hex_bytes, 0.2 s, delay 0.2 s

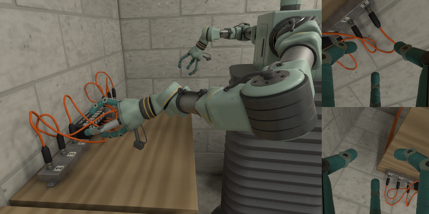R 146 237 1320, -50 84 22, -37 3 -93, 70, tips 0 -43 147, 37 22 147, -37 21 147. L -196 256 568, -94 33 10, -13 -5 -99, 70, tips 0 43 147, 37 -21 147, -37 -22 147. Base. Camera 425, -1 34 94, 100 4 0

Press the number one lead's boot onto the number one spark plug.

80080080080080080082780080080080080080080080080080080080080080080080E800800800800800800800800800800800800
